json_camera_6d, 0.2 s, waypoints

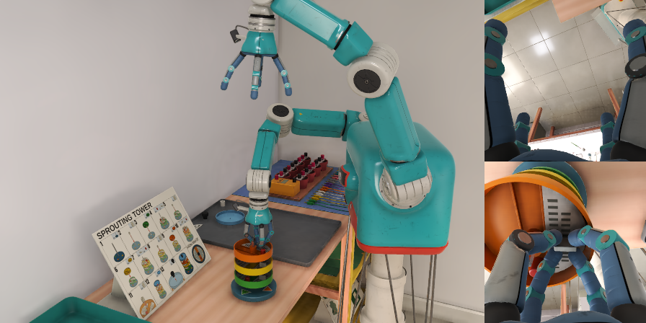R 53 261 1626, 1 95 32, 98 -8 19, 14, tips 0 -14 123, 13 0 122, 0 14 122, -14 0 123. L 32 -166 1139, -7 94 32, 8 -31 95, 126, tips 0 73 123, 73 0 123, 0 -73 123, -73 0 123. Base. Camera 916, -2 -95 -31
{"right": {"position": [0.053, 0.261, 1.626], "rotation": [-0.209, -0.313, 0.927, 0.978, -0.077, 0.195], "gripper": 0.014, "thumb": [0.000, -0.014, 0.123], "index": [0.013, 0.000, 0.122], "middle": [0.000, 0.014, 0.122], "ring": [-0.014, 0.000, 0.123]}, "left": {"position": [0.032, -0.166, 1.139], "rotation": [-0.994, -0.096, 0.057, 0.085, -0.314, 0.946], "gripper": 0.126, "thumb": [0.000, 0.073, 0.123], "index": [0.073, 0.000, 0.123], "middle": [0.000, -0.073, 0.123], "ring": [-0.073, 0.000, 0.123]}, "base": [0.000, 0.000, 0.000]}

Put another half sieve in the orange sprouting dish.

{"right": {"position": [0.053, 0.261, 1.626], "rotation": [-0.209, -0.313, 0.927, 0.978, -0.077, 0.195], "gripper": 0.023, "thumb": [0.000, -0.018, 0.122], "index": [0.018, 0.000, 0.123], "middle": [0.000, 0.019, 0.122], "ring": [-0.019, 0.000, 0.123]}, "left": {"position": [0.032, -0.166, 1.139], "rotation": [-0.994, -0.096, 0.057, 0.085, -0.314, 0.946], "gripper": 0.126, "thumb": [0.000, 0.073, 0.123], "index": [0.073, 0.000, 0.123], "middle": [0.000, -0.073, 0.123], "ring": [-0.073, 0.000, 0.123]}, "base": [0.000, 0.000, 0.000]}
